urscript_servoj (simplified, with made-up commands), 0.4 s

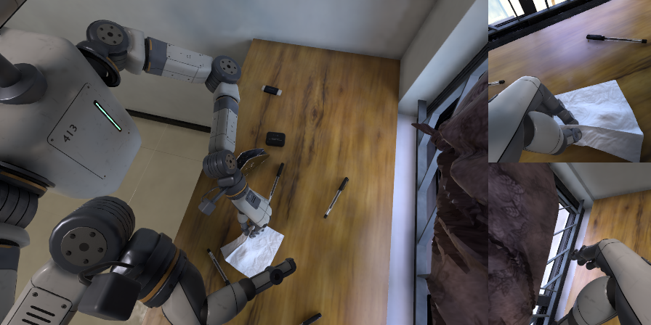R joints 102 54 -73 118 -129 97 -14, 531 -202 390, 86 36 -37, 21 -90 -38, 96, tips 15 -12 123, 21 106 124, 4 106 125, -13 107 122, -28 104 102. L joints 55 26 -81 106 27 -62 87, 436 -63 33, -6 -39 -92, -99 10 2, 0, tips 15 -38 125, 17 -52 126, 6 -45 63, -10 -43 56, -22 -42 51. Torso joints 592. Camera 497 -174 730, -17 40 -90, 96 28 -6
right: servoj([1.7803, 0.9430, -1.2676, 2.0568, -2.2463, 1.6954, -0.2397])
right: rq_move(0)
right: set_thumb([0.015, -0.012, 0.123])
right: set_index([0.021, 0.106, 0.124])
right: set_middle([0.004, 0.106, 0.125])
right: set_ring([-0.013, 0.107, 0.122])
right: set_little([-0.028, 0.104, 0.102])
left: servoj([0.9636, 0.4588, -1.4103, 1.8512, 0.4784, -1.0846, 1.5100])
left: rq_move(255)
left: set_thumb([0.015, -0.038, 0.125])
left: set_index([0.017, -0.052, 0.126])
left: set_middle([0.006, -0.045, 0.063])
left: set_ring([-0.010, -0.043, 0.056])
left: set_little([-0.022, -0.042, 0.051])
set_torso([0.592])

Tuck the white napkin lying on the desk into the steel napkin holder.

left: servoj([1.1390, 0.5097, -1.3081, 2.0079, 0.7127, -1.2514, 1.4705])
left: set_thumb([0.016, -0.055, 0.119])
left: set_index([0.019, -0.036, 0.119])
left: set_little([-0.021, -0.041, 0.051])
